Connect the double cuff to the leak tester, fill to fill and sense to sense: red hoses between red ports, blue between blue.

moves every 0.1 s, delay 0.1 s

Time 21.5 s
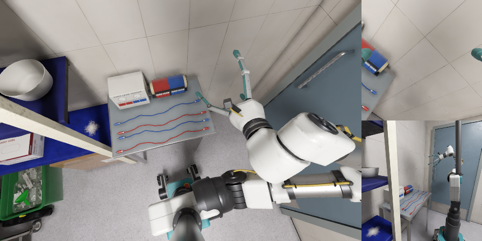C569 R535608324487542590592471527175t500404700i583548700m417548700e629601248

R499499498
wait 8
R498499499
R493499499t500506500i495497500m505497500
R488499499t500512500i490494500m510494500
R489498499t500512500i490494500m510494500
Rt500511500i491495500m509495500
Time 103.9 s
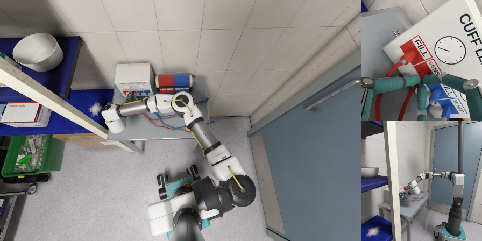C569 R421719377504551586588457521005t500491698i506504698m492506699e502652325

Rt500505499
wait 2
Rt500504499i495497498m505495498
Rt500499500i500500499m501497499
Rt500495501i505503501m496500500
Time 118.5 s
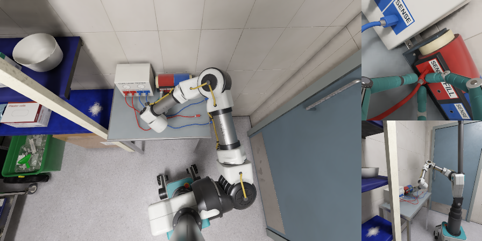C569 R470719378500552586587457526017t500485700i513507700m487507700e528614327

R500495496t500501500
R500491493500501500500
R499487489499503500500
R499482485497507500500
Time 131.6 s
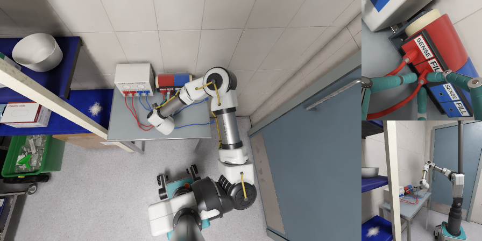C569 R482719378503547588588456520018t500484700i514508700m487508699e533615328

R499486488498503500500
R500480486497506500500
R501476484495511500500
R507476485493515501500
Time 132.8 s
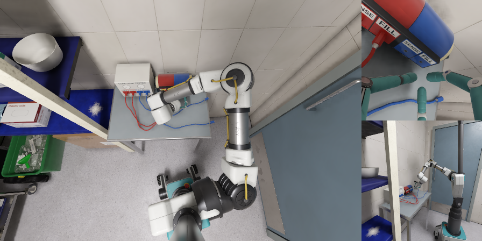C569 R505709371537562569591461486018t500485700i514508700m487508699e548609327

R546503504502521498500
R540508504503521496500
R531515505504521495500
R522521506505521494500
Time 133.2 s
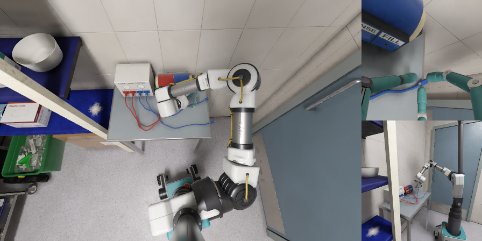C569 R524711372557560556582460460018t500485700i514508700m487508699e552613329

R514526506505519493500
R509525506505516493500
R505520504504512495500
R503513502503508497500
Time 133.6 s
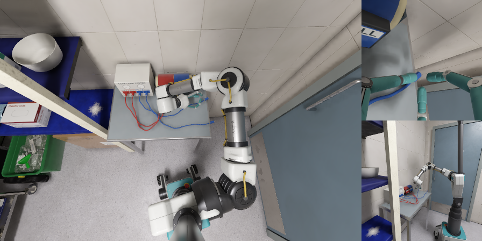C569 R530718373571553546570457443018t500485700i514508700m487508699e546621332

hold
hold
hold
hold
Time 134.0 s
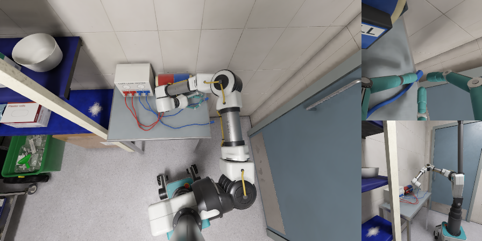C569 R531722374575550542564457437018t500485700i514508700m487508699e543626333

R504504500e500504501
R508510502e502507502
R514517503500501500500e503511503
R516520503
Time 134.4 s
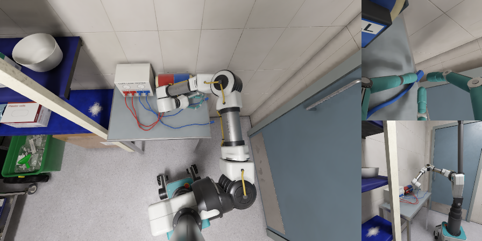C569 R533725374575550542564457437018t500485700i514508700m487508699e543627333

R514519503
R509516502500500500500
R506511502
R506506502
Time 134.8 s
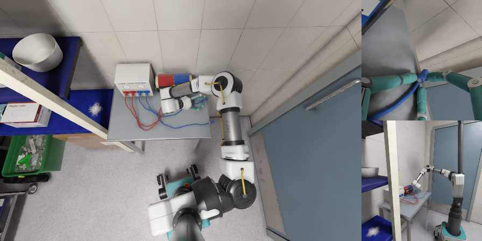C569 R537731376576550542564457436018t500485700i514508700m487508699e544630334

R506502502
R506501502
R504502501
Rt500501501i497498500m501498501
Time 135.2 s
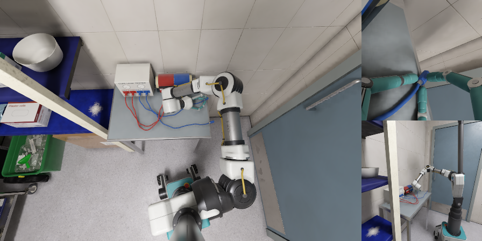C569 R539732377576550542564457436016t500487699i514508700m488508699e546631335

R502502500t500503501i495497500m503497501
R502503500t500504501
Rt500505500i495497500m504496500
R501503499t500502499i496498498m503496498
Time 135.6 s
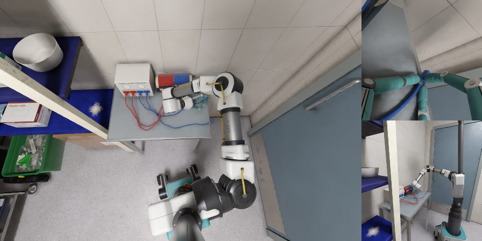C569 R539732377576550542564457436009t500490700i510506700m491507700e546632335

Rt500506497i490494495m509492495
Rt500508497i489493495m510492495
hold
Ri489494497m509492497
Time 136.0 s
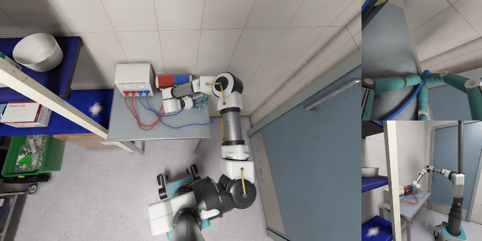C569 R540733377576550542564457436007t500491699i510505699m492507699e546632335

R499498498
R498494497
R497487496
R495479496t500509497i488493495m511492495
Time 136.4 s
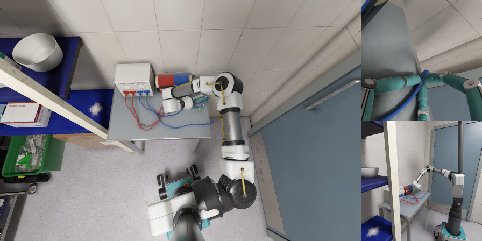C569 R539732376576550542564457436007t500491699i509505700m492506700e546631334

R493472495t500510497i487493495m513491495
R493471495t500511496i485492494m514490494
R495479496t500512496i484491493m515490493
hold
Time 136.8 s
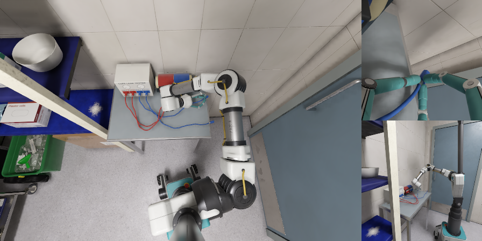C569 R537724375576550542564457436006t500491699i508504700m492506700e546626333

hold
hold
R499498499
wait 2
R499499497500497500500
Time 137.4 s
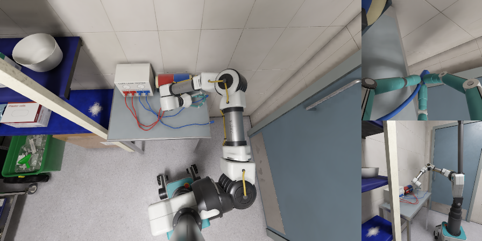C569 R537722375576550542564457436006t500491699i508504700m493506700e546625333

R498499494500494500500
R496499490501488499500
R494500486501483499500
R490500483501479499500
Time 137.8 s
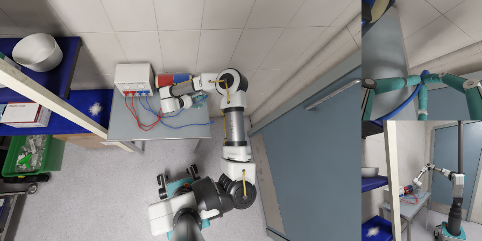C569 R536722374573550546568457440006t500491699i508504700m493506700e547623332

R488499482501478500500
R485498483501477500500
R482497484500476500500
R478496485501476499500
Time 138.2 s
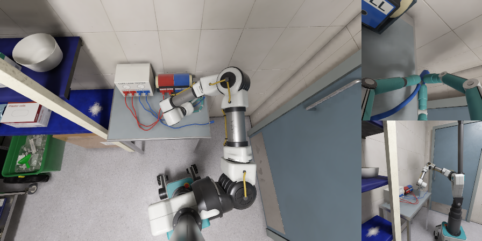C569 R531722370557549566582457462006t500491699i508504700m493506700e547618331

R476495486501476499500
R473495487501477499500e501497499
R471494489501477500500e506499500
R470493491501476500500
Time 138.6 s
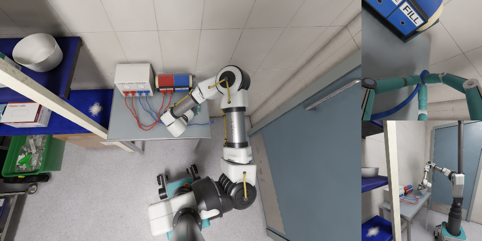C569 R523721367539548579588456483005t500491699i508504700m493506700e545616330

R470492493501476500500
R473493497501477499500
R479496502501479499500
R487499507500484499500
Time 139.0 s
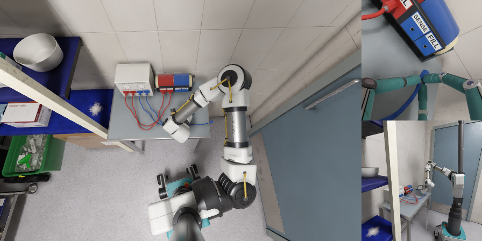C569 R511720366516547587590456507005t500491699i508504700m493506700e546614330

R493500508500489500500e518500499
R497500505500494500500e517503501
hold
hold
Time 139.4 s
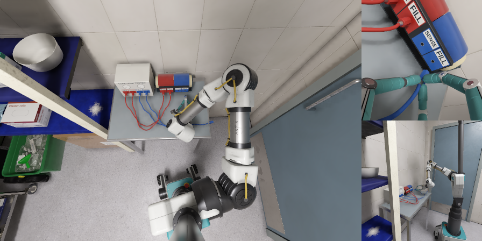C569 R507719368502547588587456521005t500491699i508504700m493506700e550612329

hold
R499499499
hold
R499499502
R499499506500501500500e510506502
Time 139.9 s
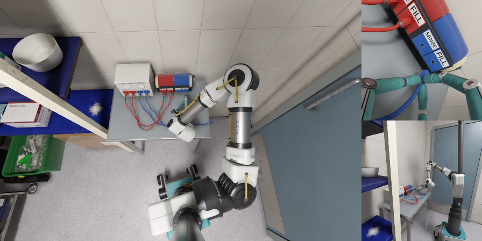C569 R507719369502547588587456522005t500491699i508504700m493506700e551612329

R498499513e518509503
R498499518500502501500e521513504
R498499520500502501500e518511503
R499498517e516509502
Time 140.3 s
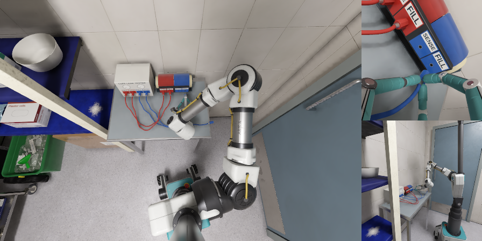C569 R506719373503547588588456520005t500491699i508504699m493506700e557615329

R499498513e516510502
R499498510e516511502
R500498508e514508501
R500499508t500513495i483491492m517489492e511507501
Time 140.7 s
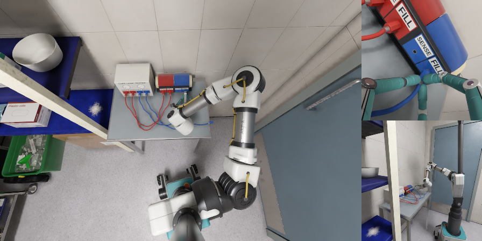C569 R506719378504547588588456519005t500491699i508504699m492506699e561618330

Rt500515494i481490491m519488491e506502500
R500498506t500516494i481489491m520488491
Rt500511496i487493495m514491494
Rt500512496i486492494m516491493
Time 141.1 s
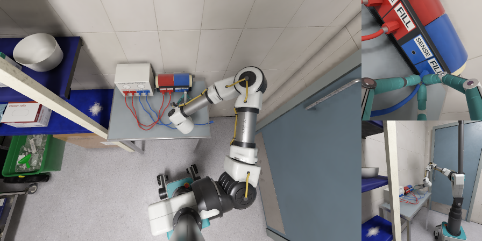C569 R506720380503547588588456520005t500491699i507504699m492505699e562619331

Ri485492494m516490493
Rt500507498i492496497m510494496
hold
R501498508
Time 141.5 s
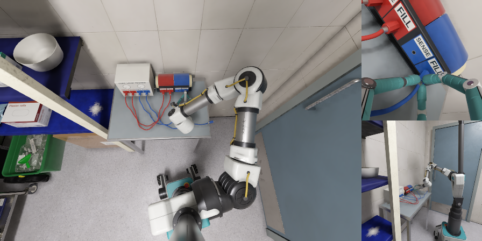C569 R506720380503547588588456520005t500491699i507504699m491505699e562619331

R501498511
R502497514
R502497516
R502498513
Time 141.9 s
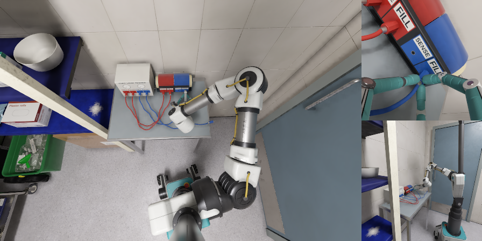C569 R507720381503547588588457520006t500490699i507503698m491504699e563619331

R501499511
R500500506
R498501500
R498501497
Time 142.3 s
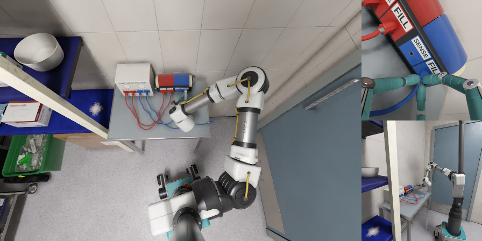C569 R507719382503548588588457521006t500490699i507503698m491504699e564619331

R498501495
hold
R499500496t500508498i490494497m511493496
Rt500509497i489493495m513492495
